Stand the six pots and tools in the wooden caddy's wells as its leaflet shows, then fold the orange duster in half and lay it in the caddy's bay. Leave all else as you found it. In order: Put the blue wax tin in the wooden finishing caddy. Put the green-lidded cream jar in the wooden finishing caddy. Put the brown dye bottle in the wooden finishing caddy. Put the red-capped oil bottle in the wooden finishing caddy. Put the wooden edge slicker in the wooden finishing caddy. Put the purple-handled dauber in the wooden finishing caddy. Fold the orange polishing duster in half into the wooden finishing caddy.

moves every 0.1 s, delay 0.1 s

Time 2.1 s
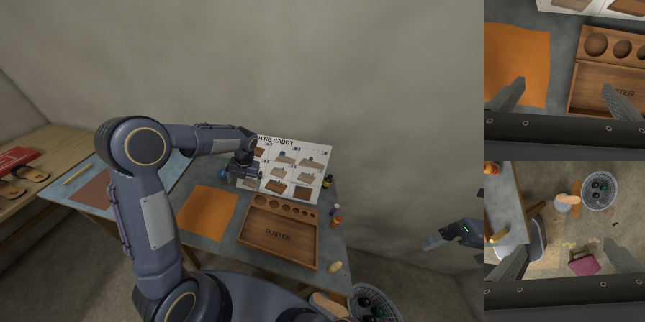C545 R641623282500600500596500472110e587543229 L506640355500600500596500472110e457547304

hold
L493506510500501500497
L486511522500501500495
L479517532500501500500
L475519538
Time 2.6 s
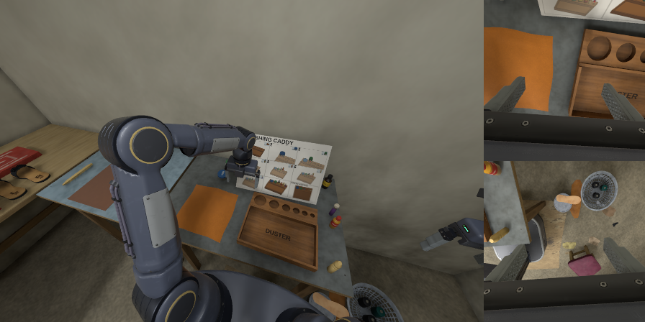C545 R641623282500600500596500472110e587543229 L504642359500600500596500471110e458549306

L473521541500501500500
L474521541501502500496
L473522542
L474521542501501500500
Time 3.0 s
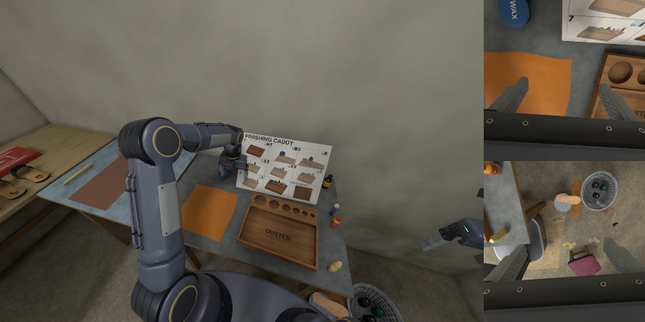C545 R641623282500600500596500472110e587543229 L494650375500600499595500469101e458556316

L474522542500501500500
L475523540500501500495
L475526538501501500500
L479528533501502500500
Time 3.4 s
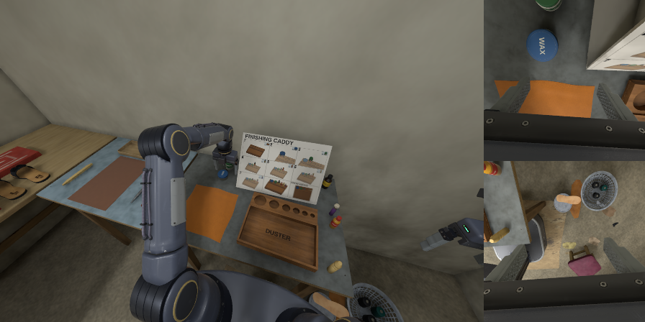C545 R641623282500600500596500472110e587543229 L485658391500600499595500467096e457567328

L485527523
L492524513
L497513505
L499505501
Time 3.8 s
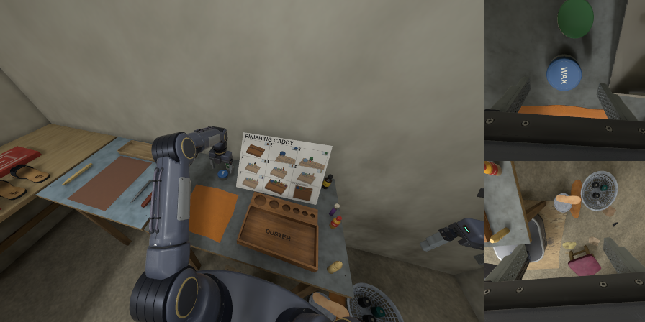C545 R641623282500600500596500472110e587543229 L477670403500600499594500466096e457578336

hold
hold
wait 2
L500500498
hold
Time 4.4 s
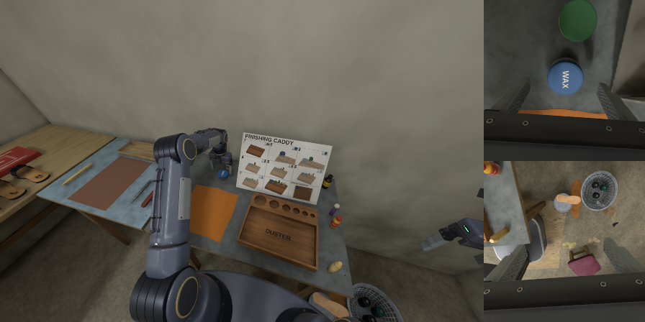C545 R641623282500600500596500472110e587543229 L477671404500600500594500466096e457579336

hold
L499501499
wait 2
L500509500500500500483
L501517500500500500476
L500521499
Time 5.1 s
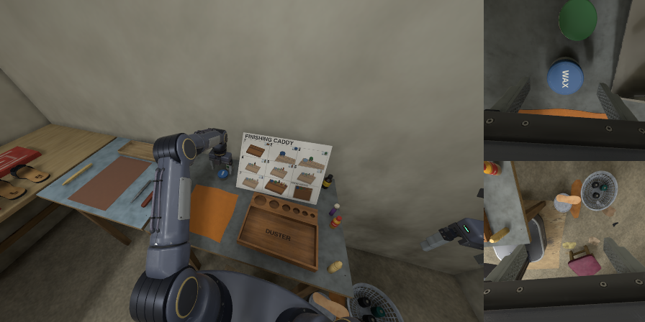C545 R641623282500600500596500472110e587543229 L477671404500600500594500466096e457579336

L499517499500500500472
L499512499
L500507500
hold
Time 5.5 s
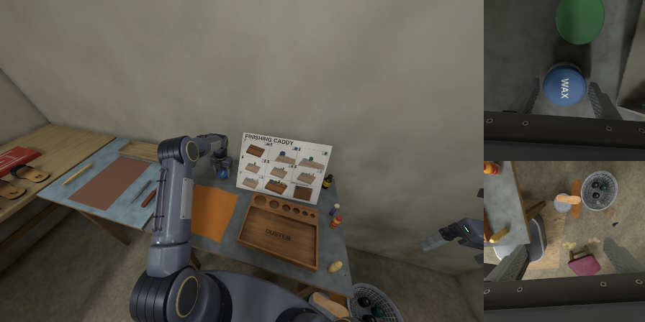C545 R641623282500600500596500472110e587543229 L477679404499600500594500466068e458583338

hold
L499500499500500499485
hold
hold
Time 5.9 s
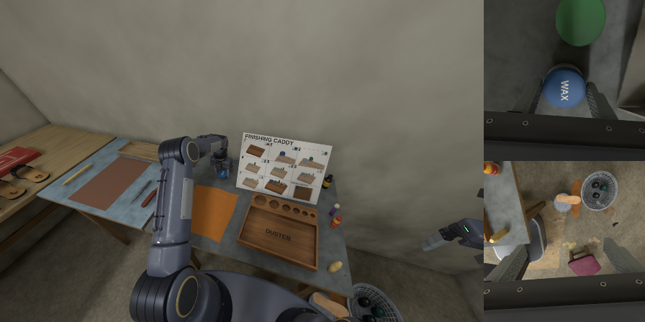C545 R641623282500600500596500472110e587543229 L477680404500600500594500466059e458583339

hold
L500501499500500500494
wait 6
L501489497
L504477492
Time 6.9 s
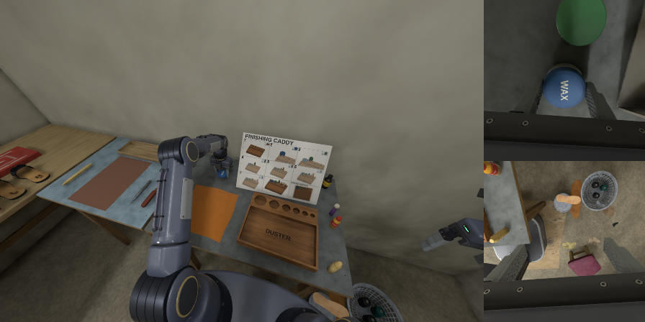C545 R641623282500600500596500472110e587543229 L477680404500600500594500466059e458583339

L510469481501500500500
L516472468
L521480459
L524491455
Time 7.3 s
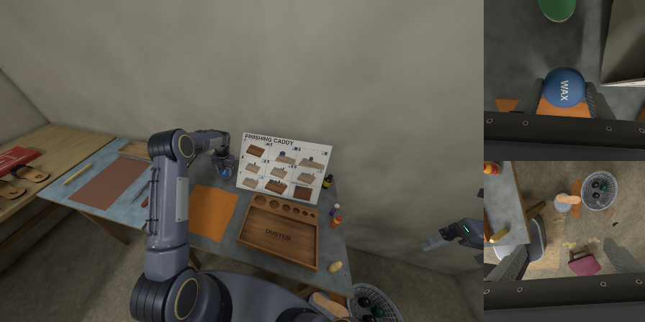C545 R641623282500600500596500472110e587543229 L482668395500600501594500466059e457573332

L528498455
L531500458
L535500462
L540500465
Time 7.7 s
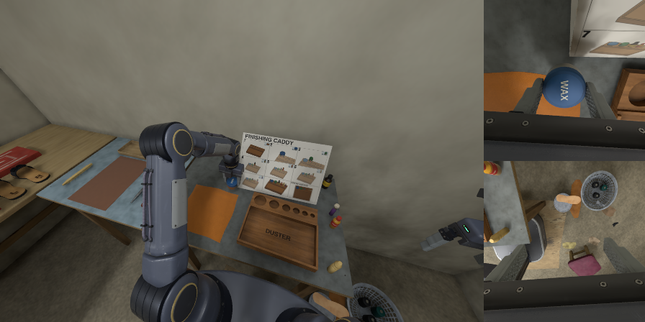C545 R641623282500600500596500472110e587543229 L494667377500600500594500466059e461563324

L544500470
L546501475
L548501478
L547502481
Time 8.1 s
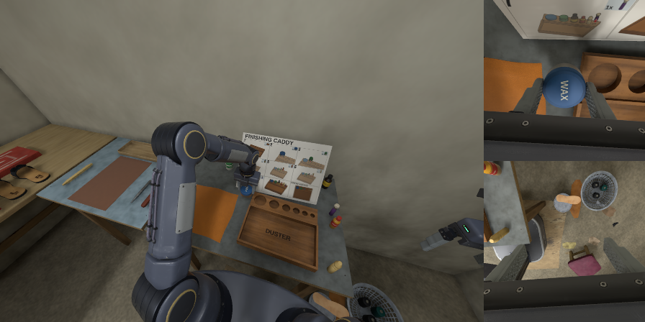C545 R641623282500600500596500472110e587543229 L513667365500600500594500466059e470560320

L538505485
L527508489
L513507494
hold
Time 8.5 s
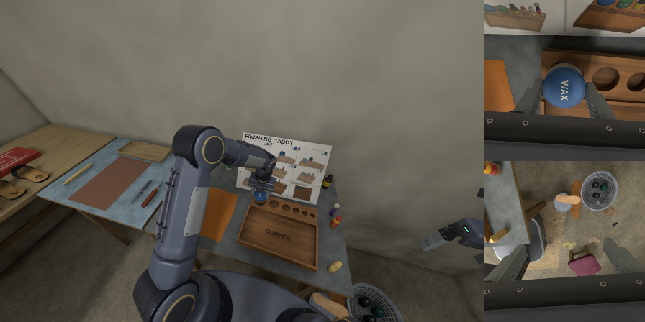C545 R641623282500600500596500472110e587543229 L527669359500600500594500466059e480562319

hold
hold
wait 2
L498500500
hold
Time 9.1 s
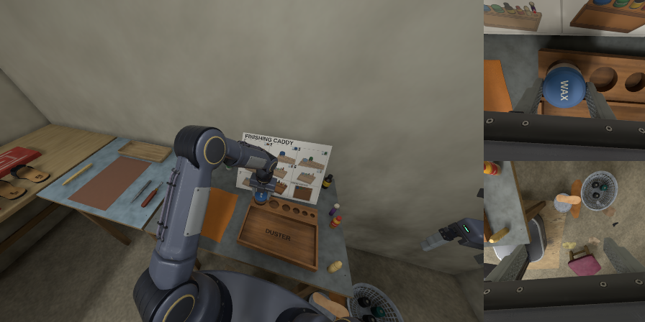C545 R641623282500600500596500472110e587543229 L527669359500600500594500466059e481562320

hold
L499500500
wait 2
L499505499
L499510499
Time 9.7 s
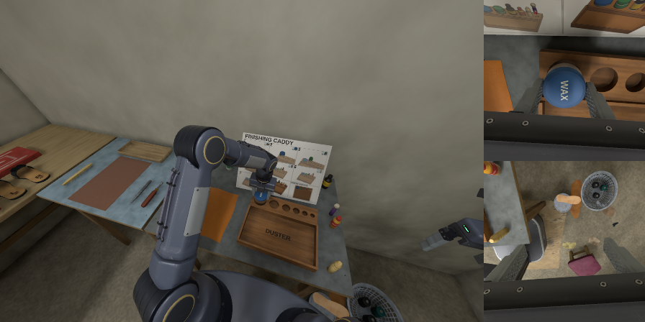C545 R641623282500600500596500472110e587543229 L527669360500600500594500466059e480562320

L498512499
L498512499
L499512499
L499513499
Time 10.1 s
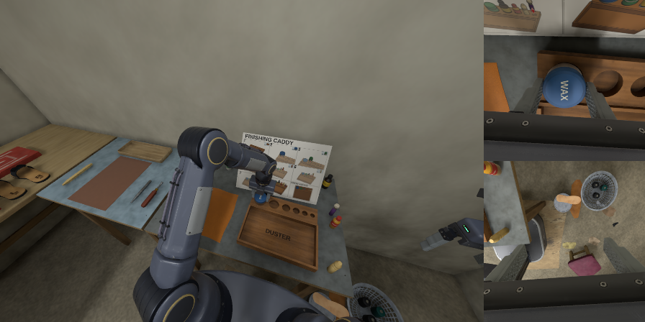C545 R641623282500600500596500472110e587543229 L527674360500600500594500466059e482564321

L499509499
hold
hold
hold
L499500500500500500510
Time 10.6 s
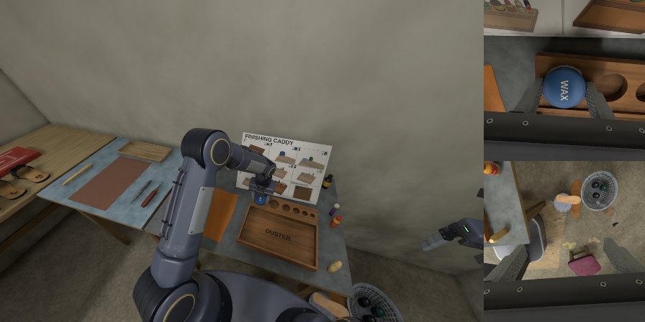C545 R641623282500600500596500472110e587543229 L527677359500600500594500466059e483565322

hold
hold
hold
hold
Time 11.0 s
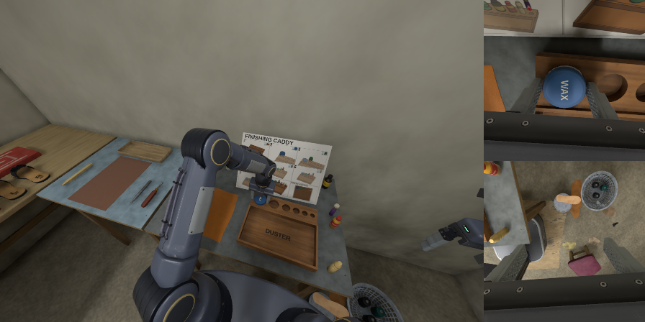C545 R641623282500600500596500472110e587543229 L527677360500600500594500466069e483565322

hold
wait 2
L496489500
L491476503
L479467508502500499500
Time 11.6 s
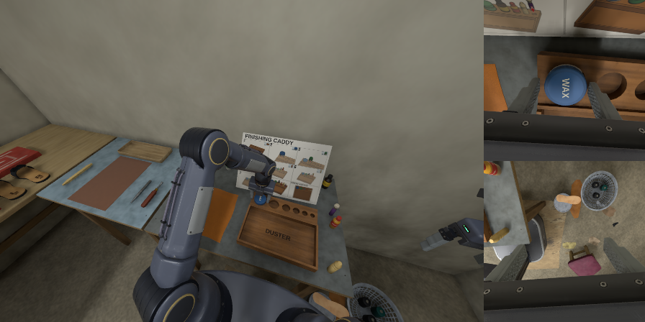C545 R641623282500600500596500472110e587543229 L526673360500600500594500466069e482565322

L467468513505500498503
L458472517506500498500
L454477519505500498505
L452481522505500498500
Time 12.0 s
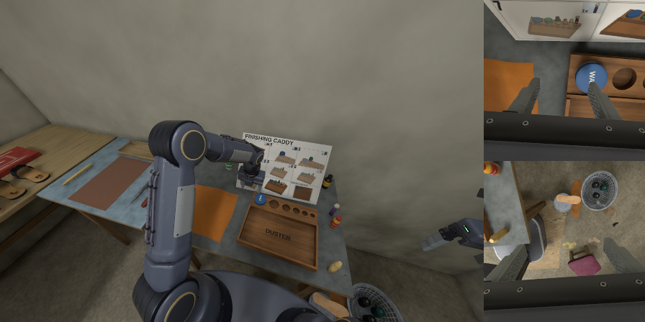C545 R641623282500600500596500472110e587543229 L513661366502600506594500465071e471557316

L452483524505500498500
L457483528506500498500
L462482534506499498504
L469481541507499498500
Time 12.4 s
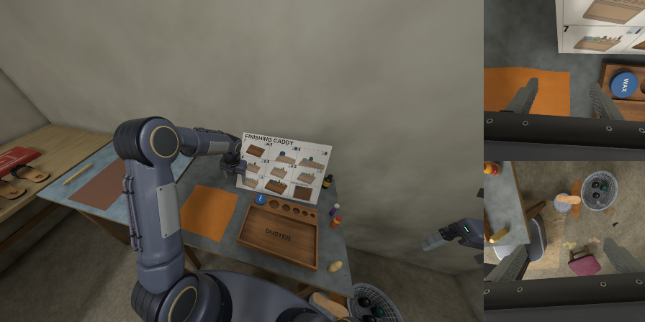C545 R641623282500600500596500472110e587543229 L495653377506599514594499465078e458553313

L477482545506500498500
L486482549506500498500
L491483552506500498504
L496487553507500498500
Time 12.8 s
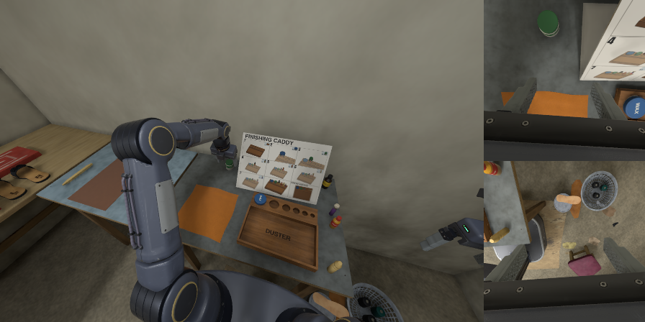C545 R641623282500600500596500472110e587543229 L486645397509597522594499466082e454556316

L498494553507500498500
L499509549506500498500
L499525542505500499500
L499541528504500499500
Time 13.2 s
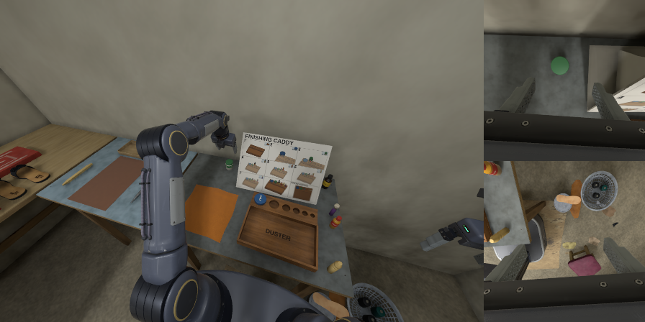C545 R641623282500600500596500472110e587543229 L486645418511595530594499466082e456566327

L500547514
L500542504
L500533500
L500518499
